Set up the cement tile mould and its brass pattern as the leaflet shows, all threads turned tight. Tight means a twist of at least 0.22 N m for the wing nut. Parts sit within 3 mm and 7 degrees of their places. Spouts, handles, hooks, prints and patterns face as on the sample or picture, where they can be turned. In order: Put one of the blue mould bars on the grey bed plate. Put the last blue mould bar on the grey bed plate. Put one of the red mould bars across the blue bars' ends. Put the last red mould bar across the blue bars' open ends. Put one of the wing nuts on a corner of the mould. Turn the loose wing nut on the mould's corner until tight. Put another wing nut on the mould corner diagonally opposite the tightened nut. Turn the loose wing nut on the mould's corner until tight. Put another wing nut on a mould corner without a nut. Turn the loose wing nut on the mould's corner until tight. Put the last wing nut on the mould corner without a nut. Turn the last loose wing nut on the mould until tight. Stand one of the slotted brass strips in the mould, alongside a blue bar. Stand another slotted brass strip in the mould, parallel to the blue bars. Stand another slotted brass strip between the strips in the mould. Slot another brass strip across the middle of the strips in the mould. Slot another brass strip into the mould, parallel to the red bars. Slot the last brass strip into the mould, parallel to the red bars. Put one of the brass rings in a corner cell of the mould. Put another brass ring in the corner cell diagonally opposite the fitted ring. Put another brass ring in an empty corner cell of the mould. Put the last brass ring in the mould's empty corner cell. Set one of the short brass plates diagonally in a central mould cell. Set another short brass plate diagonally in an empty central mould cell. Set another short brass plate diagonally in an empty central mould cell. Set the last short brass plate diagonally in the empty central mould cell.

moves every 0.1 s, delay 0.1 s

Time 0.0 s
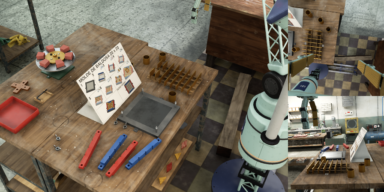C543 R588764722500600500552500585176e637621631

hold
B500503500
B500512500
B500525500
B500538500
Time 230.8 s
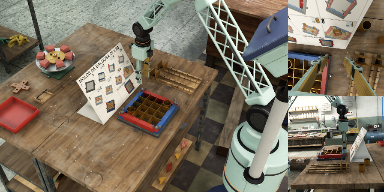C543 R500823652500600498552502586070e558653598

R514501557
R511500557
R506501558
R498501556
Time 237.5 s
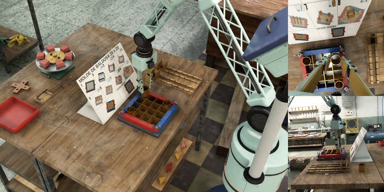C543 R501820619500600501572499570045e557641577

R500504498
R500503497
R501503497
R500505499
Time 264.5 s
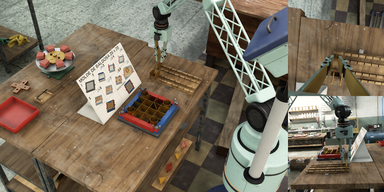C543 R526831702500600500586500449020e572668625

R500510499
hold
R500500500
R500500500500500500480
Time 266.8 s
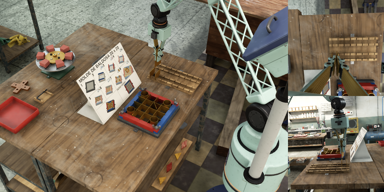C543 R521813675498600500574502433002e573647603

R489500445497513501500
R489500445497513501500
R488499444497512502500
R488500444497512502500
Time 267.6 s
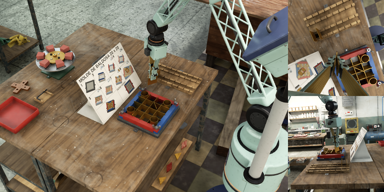C543 R512813629494600499545502411002e569634579

R489500446497512502500
R489501449497511502500
R491504459497509502500
R493508470498507501500
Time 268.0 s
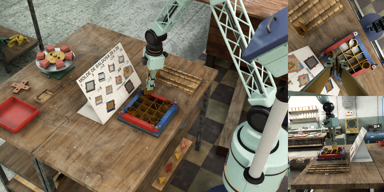C543 R508813610491600499531502405002e568631570

R496512484
R498513494
R500511500
hold
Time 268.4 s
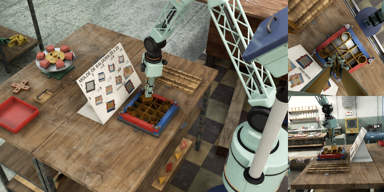C543 R506818601491600498525501403002e564633568

R500501500
hold
hold
hold
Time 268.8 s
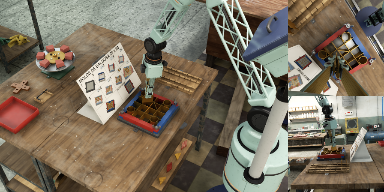C543 R506819602490600498525501403002e563633568

R500502500
R499504501499501501500
R499505501
R500505500
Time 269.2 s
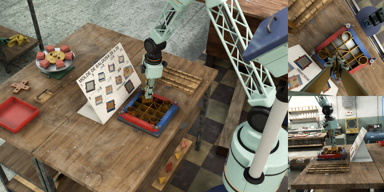C543 R506820602490599498524500403002e563634569

R502504500
R503502500500499499500
R501502499501499496500
R497503499502500493500
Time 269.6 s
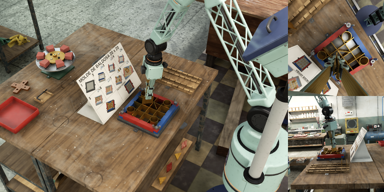C543 R507821602490599497525500403002e562635570

R495506499502501492500
R496507500502500494500
R498510500
R499512500
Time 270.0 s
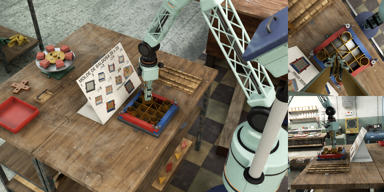C543 R505824601500600499525499403002e556638569

R499515500
R499514500500500500500
R499511500
R500507500
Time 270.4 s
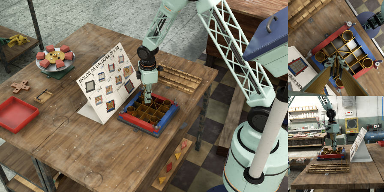C543 R505829601500600500525500403002e552641571

hold
hold
hold
R500501500500500500514
hold
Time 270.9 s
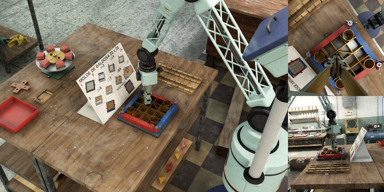C543 R505830601500600500525500403002e551642571

hold
hold
hold
hold
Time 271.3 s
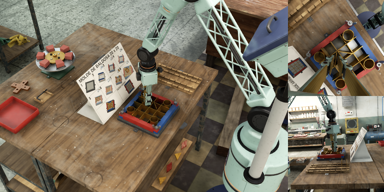C543 R505830601500600500525500403019e552642571

R500496500
R500487501
R501481506500498500500
R502481516500495500500
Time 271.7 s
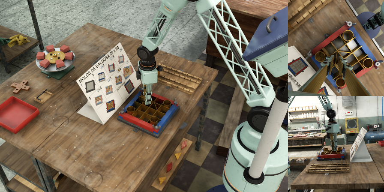C543 R505826602500600500526500403020e555639570

R503488531500492500500
R505495544500488499500
R506500554500485500500
R506501557500484500500
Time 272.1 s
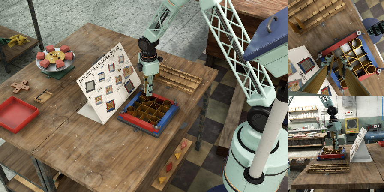C543 R506823619500600499541499409020e559640578

R507500558501483500500
R506501559502483500500
R506501559502483500500
R507500558502484500500
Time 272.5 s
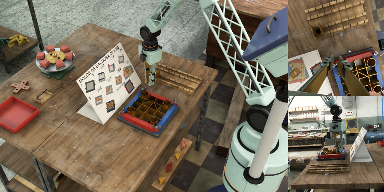C543 R509823639500600498559499419020e561645588

R506500558502484500500
R506501558502483500500
R506501557502484500500
R506501553502485500500
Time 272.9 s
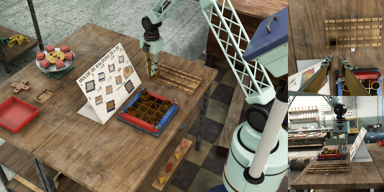C543 R511823663500600498577498436020e563652601

R504502543503488501500
R503506528503492500500
R501506514502496500500
R500504507502498500500
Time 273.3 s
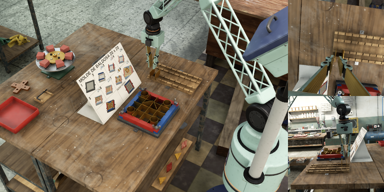C543 R513824679500600498586499448020e565658611

hold
R500500500
hold
hold
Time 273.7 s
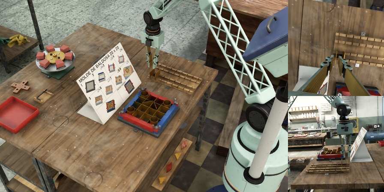C543 R513825680500600500586500449020e565659612

R500509500
R500518500
R500523500
R500518500
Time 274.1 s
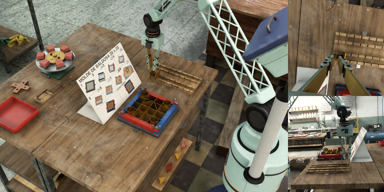C543 R513830680500600500586500449020e564661613

R500511500
hold
hold
R500499500501500500480
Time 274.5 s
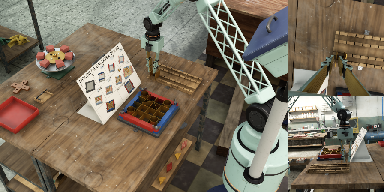C543 R513833680500600500586500449020e562664615

hold
hold
hold
hold
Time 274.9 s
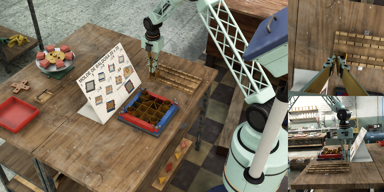C543 R513834680500600500586500449002e562664614

hold
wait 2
R500491500
R500481500
R500470500
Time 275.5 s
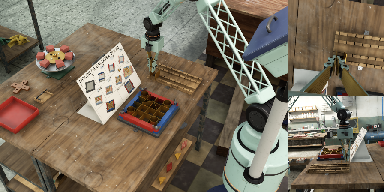C543 R513832680500600500586500449002e563662613

R500466499
R499466493499498500500
R497470484499496500500
R494479469498492500500
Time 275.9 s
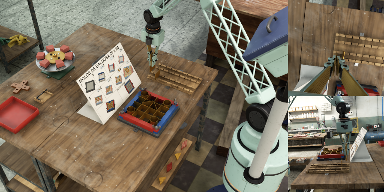C543 R513818678500600501587501451002e567654607

R492486454498489500500
R491493446498487500500
R491497444497486500500
R490499445496485500500
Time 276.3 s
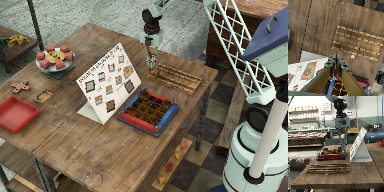C543 R509813659499600500594501465002e566645595

R490500445496486500500
R490500444496486500500
R490500444496486501500
R490499444496485500500
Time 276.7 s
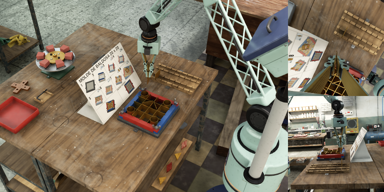C543 R506813640499600497598500482002e564641586

R491500444496485500500
R490501444496486500500
R490500444496486500500
R490500446496486500500
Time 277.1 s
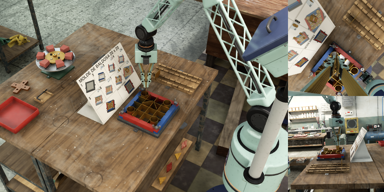C543 R502813614500600494600500505002e561636572

R491501449496487499500
R493504458496490500500
R495509469496492500500
R497512484
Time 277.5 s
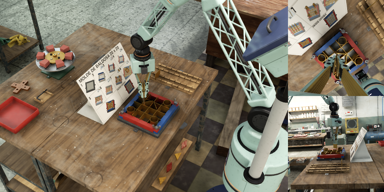C543 R499814594502600492598500522002e557635564

R498514495
R499510500499500500500
R500505501
R500502500
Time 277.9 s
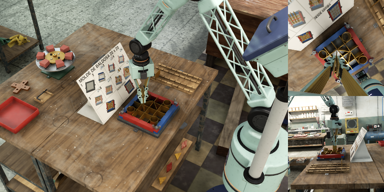C543 R498818592503599490597500525002e554638566

hold
hold
hold
R501501500
hold
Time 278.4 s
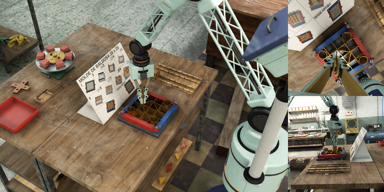C543 R498819592503599490597500525002e554638565

R500502502
R499501503501500500500
R500502501504500501500
R501503496507500502500
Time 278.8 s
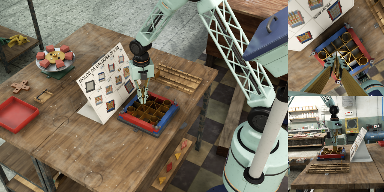C543 R498820593503600491597500525002e553638565

R501504495508500502500
R501506496507500501500
R500510497
R500513498
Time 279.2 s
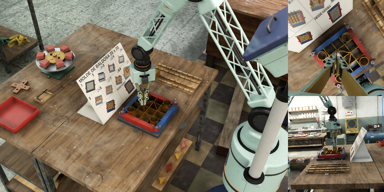C543 R499822591500600500597500525002e552637561

R500515499
R501514500
R500511500
R500506500
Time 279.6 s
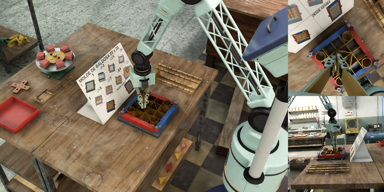C543 R499827590501600500597499525002e549640563

R500503500
hold
hold
hold
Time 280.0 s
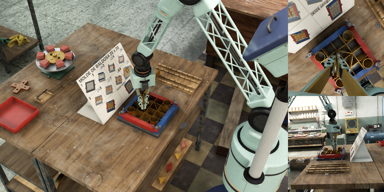C543 R499829590500600500597500525002e548641563

hold
hold
hold
R500500500
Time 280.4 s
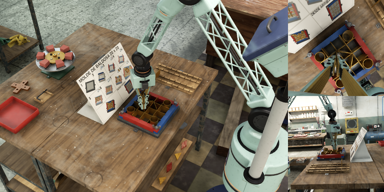C543 R499829590500600500597500525002e548641563

hold
hold
hold
R500500500500500500514
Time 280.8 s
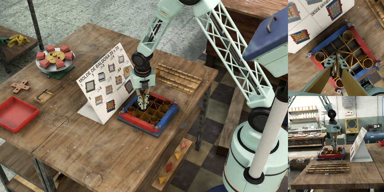C543 R499829590500600500597500525002e548641563

hold
hold
hold
hold
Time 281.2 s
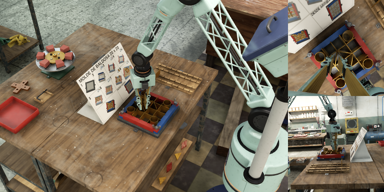C543 R499829590500600500597500525020e548641563

hold
R500498502
R501492507500501500500
R504487515500504500500
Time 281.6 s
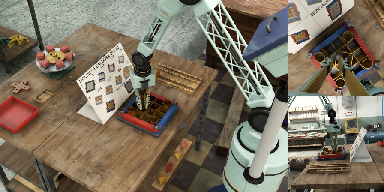C543 R499828592500600500597500524020e549640563

R509486531500509501500
R513490544500512500500
R515494553500514500500
R514498556500515500500
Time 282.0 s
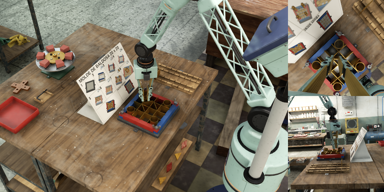C543 R503823608500600500600500509020e556639572

R516499557500515500500
R516500557501515499500
R516501556502515499500
R515501557502515499500
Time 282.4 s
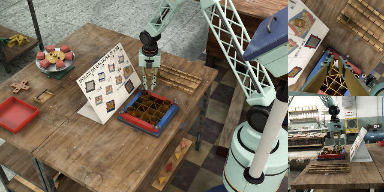C543 R509823631500600498599500488020e561643585

R516500557502515500500
R516500557502515500500
R516501557502516500500
R515501556502515499500
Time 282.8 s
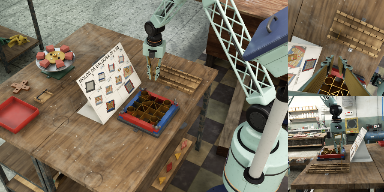C543 R516823654499600498594500467020e566648598

R514501553502514499500
R512502545502512500500
R509505531502509500500
R505507519502505500500
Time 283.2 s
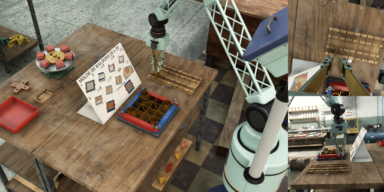C543 R521823671500600498588499452020e569652607

R501505508
R500502503
hold
hold
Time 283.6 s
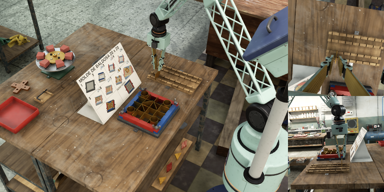C543 R521825675500600499586500449020e569655610

R500500500501501500500
hold
R500500500
R500503500
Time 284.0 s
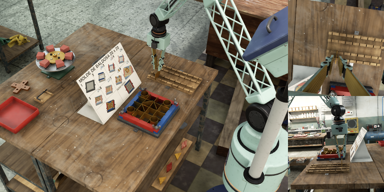C543 R521825675500600500586500449020e569654609

R500511500
R501518500
R501521500
R500517501500501500500
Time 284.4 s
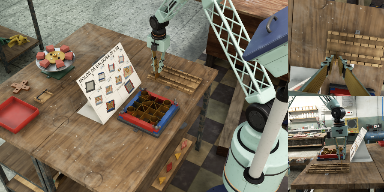C543 R521831675500600500586500449020e568658612

R500509500
R500503500
hold
R500500500501500500480
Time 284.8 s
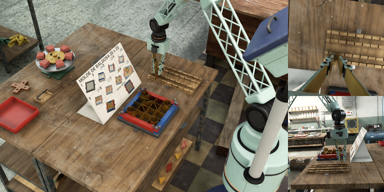C543 R521833675500600500585500448020e567659613

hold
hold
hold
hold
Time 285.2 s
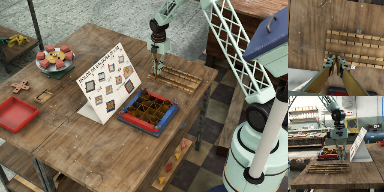C543 R521833675500600500585500448002e567659613

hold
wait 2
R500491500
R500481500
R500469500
